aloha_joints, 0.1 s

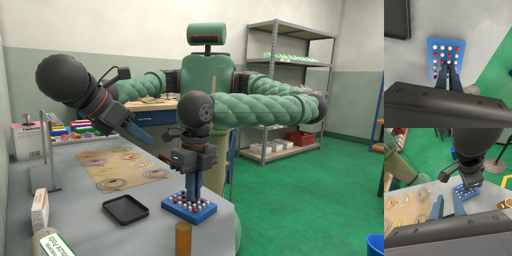R joints 84 14 -67 42 120 -111 84, 964 -53 178, -54 54 -64, 71 71 0, 22. L joints 83 23 -81 72 81 -93 99, 951 68 39, 0 0 -100, -77 64 0, 8. Torso joints 544. Camera 1490 143 322, -97 -15 -21, -16 99 3
[1.446, 0.396, -1.421, 1.258, 1.419, -1.626, 1.725, 0.07, 1.468, 0.251, -1.171, 0.741, 2.100, -1.943, 1.474, 0.20, 0.544]

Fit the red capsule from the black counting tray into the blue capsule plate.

[1.446, 0.395, -1.421, 1.256, 1.419, -1.626, 1.724, 0.15, 1.468, 0.251, -1.171, 0.740, 2.100, -1.943, 1.473, 0.20, 0.544]
